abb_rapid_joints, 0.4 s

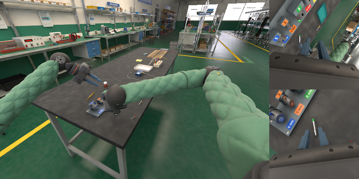R joints 87 47 -93 135 -128 90 94, 639 -121 44, 55 -4 -83, -8 -100 0, 25. L joints 67 27 -52 99 102 -80 54, 767 -59 176, -16 -74 -66, -12 -64 75, 25. Torso joints 512. Camera 146 -36 493, 78 -33 -53, -39 -92 0
T_ROB_R: MoveAbsJ [87.5,46.5,-92.6,135.4,-128.3,90.4,94.3], vmax, fine, tool0;
T_ROB_R: g_MoveTo 25.2;
T_ROB_L: MoveAbsJ [67.2,26.9,-51.7,98.6,102.1,-79.7,53.8], vmax, fine, tool0;
T_ROB_L: g_MoveTo 24.6;
Set_torso [512.2];

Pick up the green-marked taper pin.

T_ROB_R: MoveAbsJ [87.4,45.8,-93.3,134.9,-128.0,91.1,95.9], vmax, fine, tool0;
T_ROB_L: MoveAbsJ [66.6,27.1,-50.9,98.9,102.6,-78.4,55.4], vmax, fine, tool0;
